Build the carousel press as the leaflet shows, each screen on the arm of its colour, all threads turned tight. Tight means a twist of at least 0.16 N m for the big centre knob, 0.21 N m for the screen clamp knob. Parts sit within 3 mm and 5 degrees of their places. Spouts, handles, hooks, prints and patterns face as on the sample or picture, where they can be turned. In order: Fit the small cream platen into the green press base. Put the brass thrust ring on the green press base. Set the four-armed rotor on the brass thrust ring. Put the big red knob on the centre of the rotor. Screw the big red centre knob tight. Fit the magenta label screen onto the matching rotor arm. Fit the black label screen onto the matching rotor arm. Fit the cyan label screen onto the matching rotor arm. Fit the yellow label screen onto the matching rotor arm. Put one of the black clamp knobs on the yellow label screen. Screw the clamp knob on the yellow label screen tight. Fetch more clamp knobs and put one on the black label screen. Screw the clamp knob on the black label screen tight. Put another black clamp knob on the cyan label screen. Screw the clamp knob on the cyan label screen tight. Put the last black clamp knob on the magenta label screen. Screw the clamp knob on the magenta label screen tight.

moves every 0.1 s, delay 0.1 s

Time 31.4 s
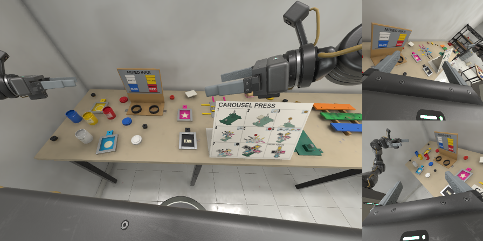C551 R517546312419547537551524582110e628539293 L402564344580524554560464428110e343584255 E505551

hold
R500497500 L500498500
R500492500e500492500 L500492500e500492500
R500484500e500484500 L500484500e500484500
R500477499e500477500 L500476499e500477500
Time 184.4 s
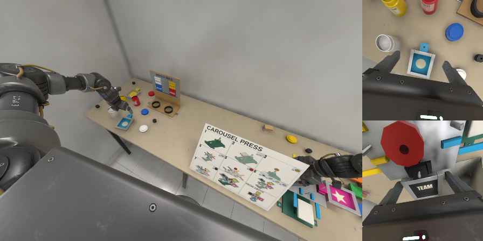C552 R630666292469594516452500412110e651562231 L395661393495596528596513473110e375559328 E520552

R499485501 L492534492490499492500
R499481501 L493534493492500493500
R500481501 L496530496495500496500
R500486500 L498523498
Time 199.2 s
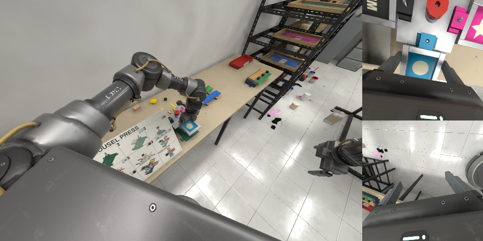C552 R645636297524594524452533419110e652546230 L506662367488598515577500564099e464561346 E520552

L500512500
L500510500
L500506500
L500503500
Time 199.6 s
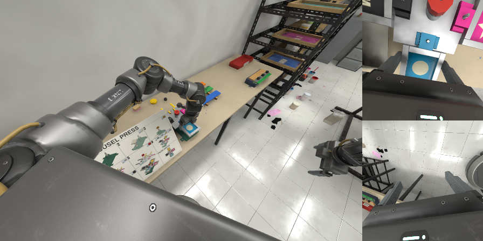C552 R645636296524594524452533419110e652546229 L506666367488598515577500564099e465563346 E520552

hold
hold
hold
L499500500500500500511
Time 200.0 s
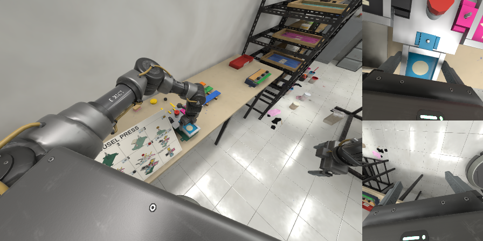C552 R645636297524594524452533419110e652546230 L506666367488598515577500564099e465564346 E520552

hold
hold
L500500500
L500498500
L500494499
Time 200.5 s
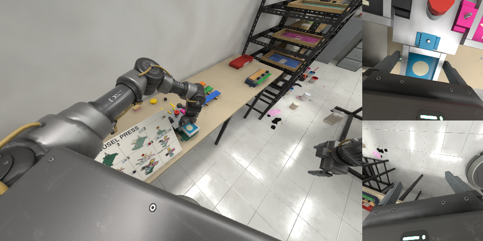C552 R645636297524594524452533419110e652546229 L506667367488598515577500564110e465564346 E520552

L500487500500500499500
L501479500501500498500
L501471501502500495500
L502463501504501491500
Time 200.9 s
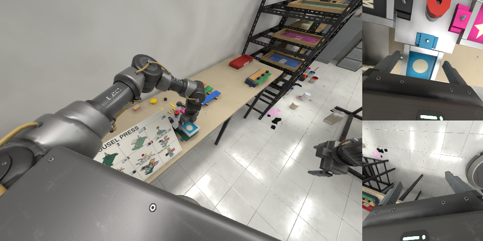C552 R645636297524594524452533419110e652546229 L506660367490598516577498564110e461558347 E520552

L502458502506502487500
L504456501508502485500
L504460502508501485500
L504467502506501487500
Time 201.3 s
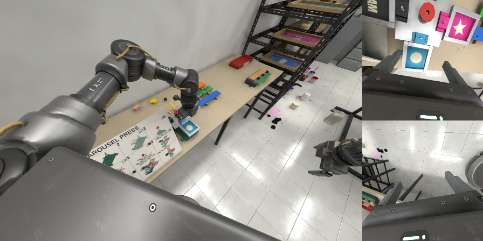C552 R645636297524594524452533419110e652546229 L507646368505597523577481561110e450550350 E520552

L502480501503501491500
hold
L500499500
hold
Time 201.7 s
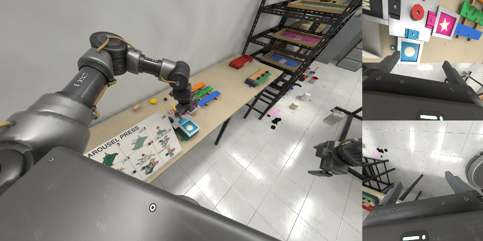C552 R645636297524594524452533419110e652546230 L508636368519594529574467559110e440546351 E520552

hold
B499500499
L500500500501500500500 B494500494
B484500484
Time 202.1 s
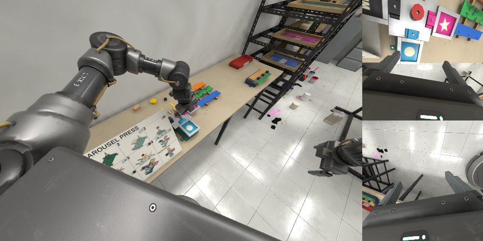C552 R645636296524594524452533419110e652546229 L508636368519594529574467559110e439546350 E520552

B471501472
R500498494 L500497495 B459501461
B450502453
L500496494 B443503446
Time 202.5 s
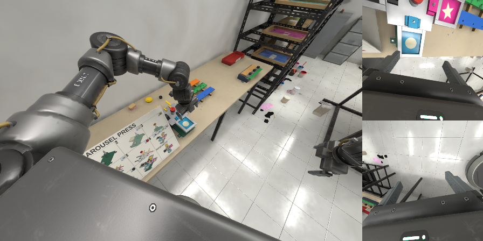C552 R645637296524594523452532418110e651546227 L508637367519594529574467559110e439546348 E520552

R499498497 B438504440
B434504439
B433504439
B435504441
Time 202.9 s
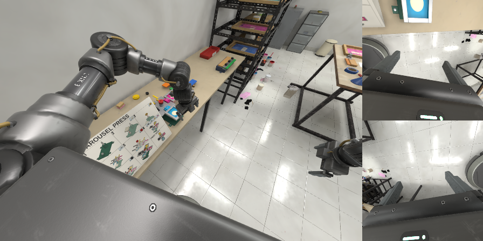C552 R645636296523594524452533418110e651546229 L509636368519594529574467559110e439546350 E520552

B438503442
B444503448
B454502456
B464502466
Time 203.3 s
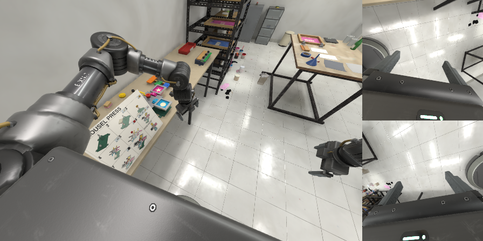C551 R645636297524594525452533419110e651546226 L509636369519594530574466558110e441546351 E520552

B475501478
R499502506 L499503504 B487501489
R499501505 L498502503 B493501501
B489500513
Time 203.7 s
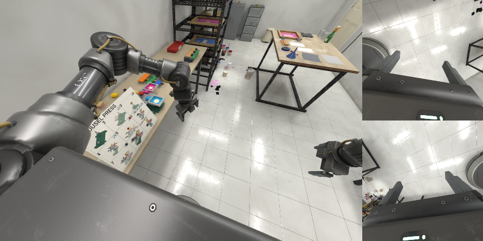C551 R645636297524594525452533419110e652546230 L509636369519594530574466558110e440546352 E520552

B479500527
R498498498 L497498497 B468499541
R496496496 B457498554
L495496495 B449497565
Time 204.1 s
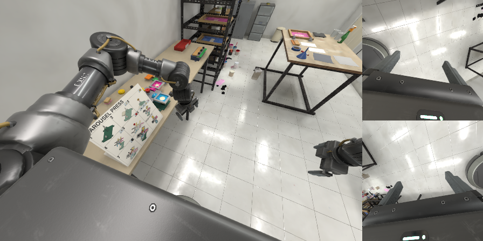C552 R644637296523594524452532418110e649546230 L508637368518594529574467559110e434546346 E520552

L496498498 B443497572
R499500500 B439496577
B437495580
B437495581
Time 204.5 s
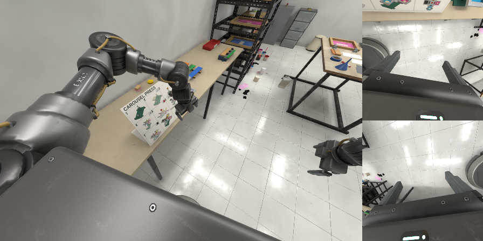C552 R645636297524594524452533419110e652546230 L508636368519594529574467559110e440546350 E520552

R499498498 B440496574
R500499499 B444496568
B450497562
B459497550
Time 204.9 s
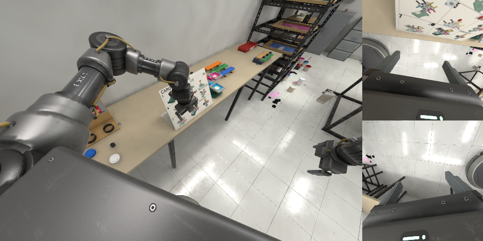C551 R645636297524594524452533419110e652546232 L508636368519594530574466558110e436546348 E520552

R503502501 B468498538
L503501502 B479499524
R502502500 L503501502 B491499510
R503502500 L504501502 B501499508
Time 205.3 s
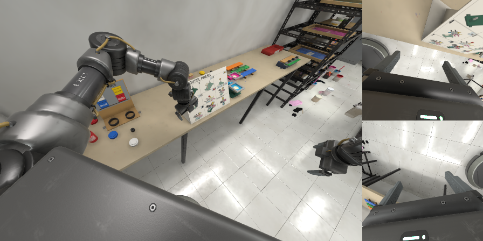C551 R645636297524594524452533419110e653546231 L508636369519593530574466558110e440546351 E520552

B509499519
R501501504 L501502502 B516500537
L497502503 B522500553
B527501564
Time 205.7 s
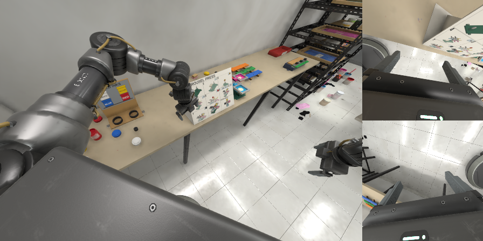C551 R644637297523594525452533419110e651546231 L508636369519594530574467558110e438546352 E520552

R497500503 L496502503 B530501570
R498500502 B532501574
B531501574
L500499499 B528501570
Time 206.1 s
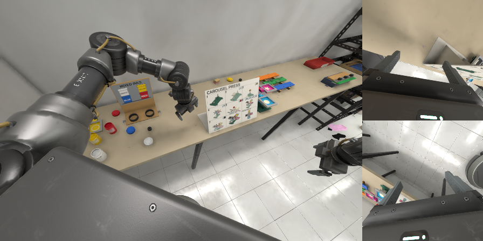C552 R644636297524594524452533418110e652546235 L508636368519594529574467559110e436546350 E520552

B525501563
R499498498 B521501550
L500499499 B513500533
R501500496 B506500516
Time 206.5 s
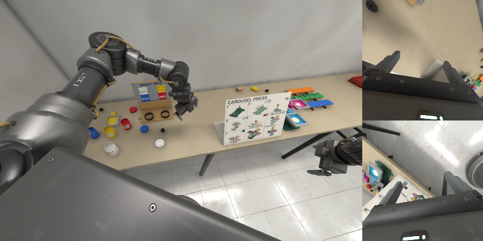C552 R644636297524594524452533418110e652546229 L508636368519594529574467559110e439546350 E520552

R502500494 L504498496
hold
hold
hold
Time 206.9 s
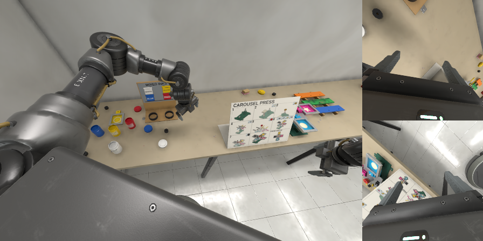C552 R645636297524594524452533419110e652546230 L508636368519594530574467558110e439546351 E520552

hold
hold
hold
hold
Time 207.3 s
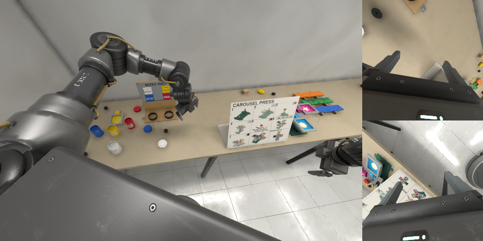C552 R645636296524594524452533418110e652546229 L508636368519594529574467559110e440546350 E520552

hold
hold
L492501503499496499500
L482500504499491498500
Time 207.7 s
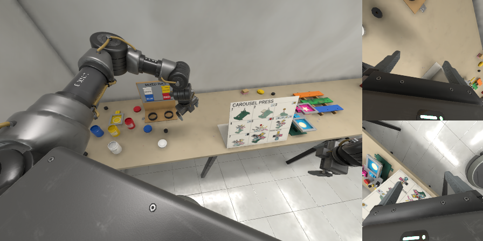C552 R645636297524594524452533419110e652546230 L508636368519594530574467559110e439546351 E520552

L468500506498483497500
L456499509497477496500
L444500512496471495500
L439500513497468494500e451500493
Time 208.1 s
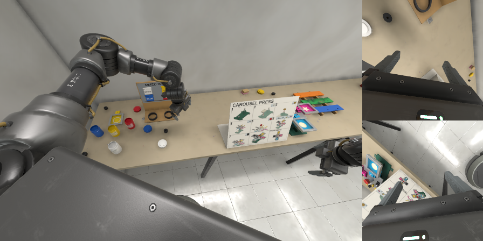C552 R644636297524594524452533419110e652546230 L494636371515594531554466577110e424548350 E520552

L436501513497466493500e450499490
L436500514498465493500
L437499514498466494500
L437499514498466494500
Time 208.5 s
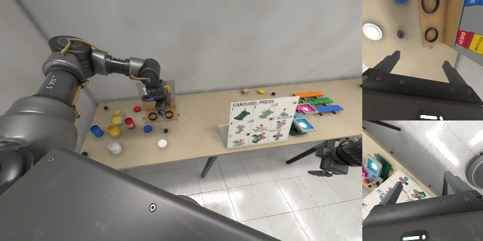C552 R645636296524594524452533419110e652546229 L469636377509594533509466594110e404548345 E520552

L436500513499466493500
L436500513500466493500
L435500514500466493500e461502478
L436500514500466493500e465499477
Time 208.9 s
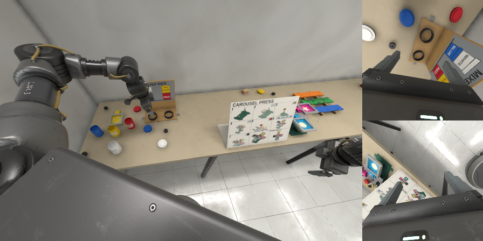C552 R645636296524594524452533419110e652546229 L442636382502594534461469587110e387550336 E520552

L437502513500466493500
L438505513500467493500
L441512512500469493500
L444520511499471492500
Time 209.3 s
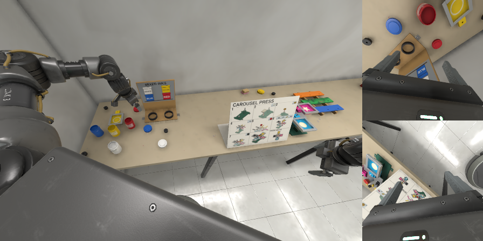C552 R645636297524594524452533419110e652546229 L417637388495594533423475559110e375552328 E520552

L447529510497472491500
L450535510496473491500
L451538509496474492500e501515501
L452539509495474493500e507517504
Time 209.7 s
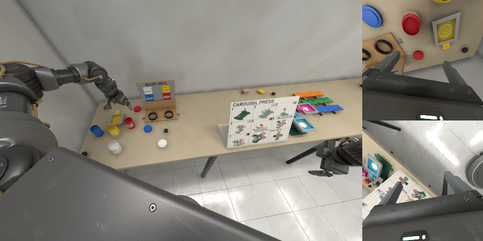C552 R645636297524594524452533419110e652546229 L398648392495596528405487529110e372557325 E520552

L454538509496475493500e512518509
L457539508496477494500e518524513
L467537506497482496500
L478535504498487497500
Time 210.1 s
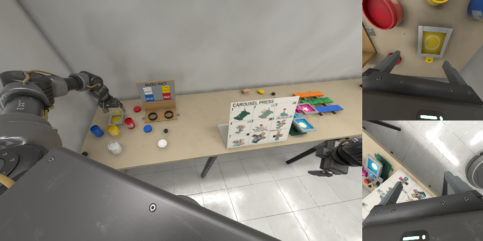C552 R645636297524594524452533419110e652546229 L377666396496598519400498491110e379568330 E520552

L489529502499493498500
L495523501
L499513500
hold
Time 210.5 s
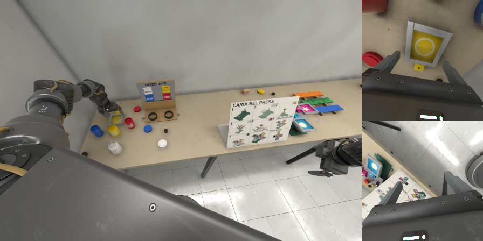C552 R645636296524594524452533419110e652546229 L372676396497599517402501482110e384575332 E520552

hold
hold
hold
L501501499
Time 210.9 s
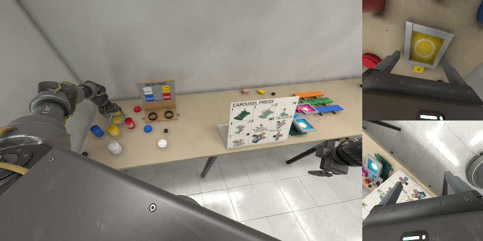C552 R645636297524594524452533419110e652546229 L372677396497598517402500482110e385576332 E520552

L501503499500501501500
L500507499
L500511499500501500500
L500513499
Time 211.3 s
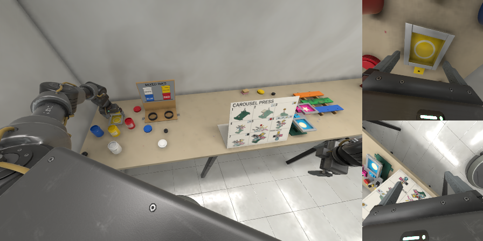C552 R645636297524594524452533419110e652546230 L372679396497598517401500483110e385577332 E520552

L501512500
L500507500
hold
hold
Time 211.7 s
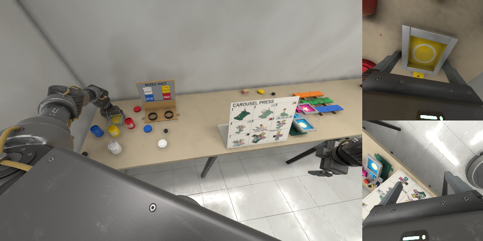C552 R645636296524594524452533419110e652546229 L372683396497598517401500483110e388581332 E520552

L500499500500500500460
L500500500500500500460
L500500500500500500460
L500500500500500500460
L500499500500500500490
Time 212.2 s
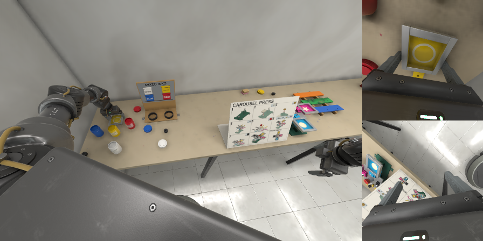C552 R645636297524594524452533419110e652546229 L372683396497598517401500483099e388581332 E520552

L500494500500500500490
L500486500500500500490
L500476500
L500471499
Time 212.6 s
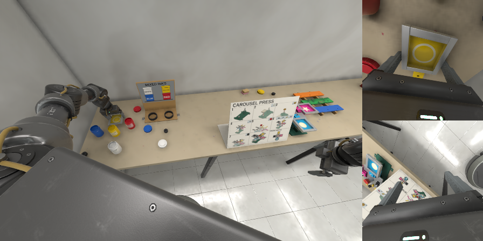C552 R645636296524594524452533419110e652546229 L372680396497598517401500483099e385576331 E520552

L500475499
L500484499
L500492500
hold
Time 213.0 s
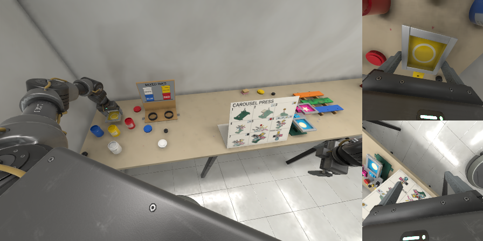C552 R645636297524594524452533419110e652546230 L372671396497598517401500483099e381571330 E520552

hold
hold
hold
L503492500501503501500
